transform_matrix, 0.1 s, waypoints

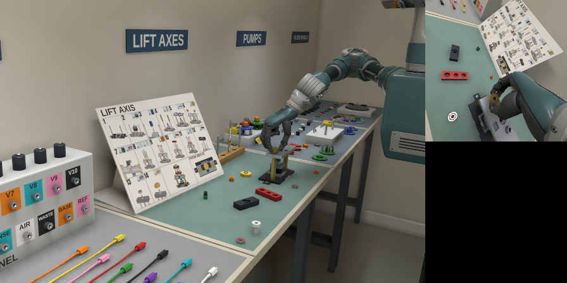R 433 -36 119, -1 -1 -100, 81 58 -2, 18, tips 14 30 124, 24 63 125, 6 63 125, -10 41 57, -22 40 53. Base. Camera -11 1234 504, 45 -85 -27, -87 -48 5
matrix: -0.582 0.813 -0.013 0.433 0.813 0.582 -0.009 -0.036 0.001 -0.016 -1.000 0.119; gripper: 0.018; thumb: 0.014 0.030 0.124; index: 0.024 0.063 0.125; middle: 0.006 0.063 0.125; ring: -0.010 0.041 0.057; little: -0.022 0.040 0.053
base: 0.000 0.000 0.000

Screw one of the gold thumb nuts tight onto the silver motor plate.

matrix: -0.164 0.986 -0.014 0.434 0.987 0.163 -0.005 -0.036 -0.002 -0.015 -1.000 0.115; gripper: 0.004; thumb: 0.016 0.043 0.120; index: 0.022 0.055 0.123; middle: 0.006 0.059 0.123; ring: -0.010 0.042 0.057; little: -0.021 0.040 0.053
